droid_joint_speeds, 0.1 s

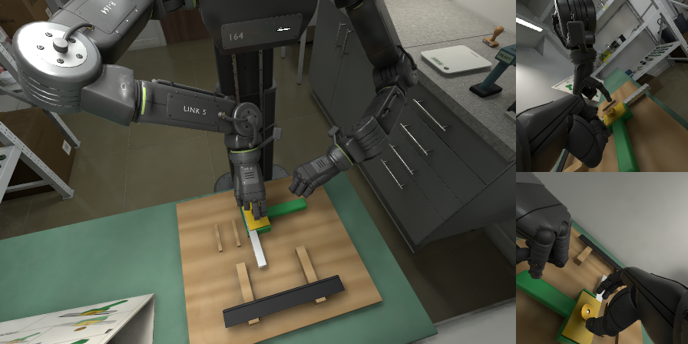R joints 91 33 -127 124 30 -73 118, 439 -103 85, 0 1 -100, 100 -9 0, 38, tips 13 14 105, 20 65 106, 5 64 105, -8 33 55, -18 32 50. L joints 26 33 -49 105 78 -49 -45, 428 -3 82, 6 -36 -93, -13 92 -37, 0, tips 18 -37 67, 15 -39 104, 5 -36 62, -9 -34 56, -19 -33 51. Torso joints 822. Base. Camera 745 -173 613, -60 15 -79, 26 96 -2

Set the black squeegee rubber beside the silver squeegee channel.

[0.01, 0.10, -0.04, 0.03, -0.06, 0.07, -0.01, 0.53, 0.000, 0.000, 0.000, 0.000, 0.000, 0.000, 0.000, 0.000, 0.000, 0.000, 0.000, 0.000, 0.000, 0.000, 0.000, 0.04, -0.06, -0.04, -0.01, -0.11, -0.01, 0.09, 1.00, 0.000, 0.000, 0.000, 0.000, 0.000, 0.000, 0.000, 0.000, 0.000, 0.000, 0.000, 0.000, 0.000, 0.000, 0.000, 0.000, 0.000, -0.112, 0.00]
